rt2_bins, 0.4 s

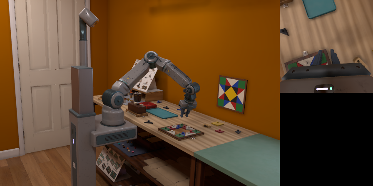R 510 -180 79, 10 40 -91, 97 -24 0, 28. Base. Camera -696 -1499 604, 53 82 -21, 85 -53 2

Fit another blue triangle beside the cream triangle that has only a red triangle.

0 175 188 135 136 125 107 191 128 128 128
